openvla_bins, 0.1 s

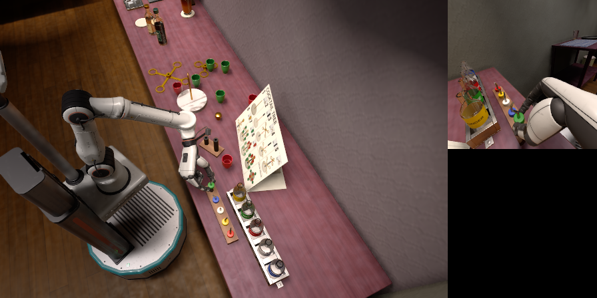R -64 156 1265, 58 66 48, -47 75 -46, 10, tips 22 44 176, 22 88 178, 9 62 92, -14 58 82, -31 58 74. Base. Camera 1235, -1 -53 -85

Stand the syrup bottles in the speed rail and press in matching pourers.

128 128 127 128 128 128 0 128 128 128 128 128 128 128 129 127 128 128 128 128 128 127 128 128 128
